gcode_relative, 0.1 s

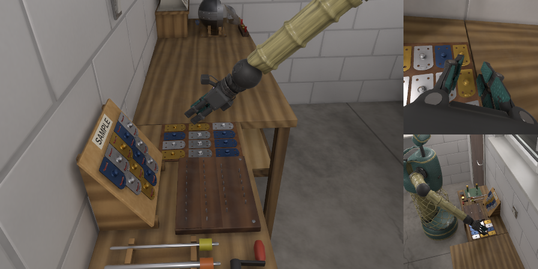R 941 -411 62, 69 18 -70, 25 -97 0, 40. Base. Camera 405 281 571, 49 -66 -57, -81 -58 -2

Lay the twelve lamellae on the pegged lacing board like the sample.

G91 G1 X-1.7 Y-1.0 Z-3.9
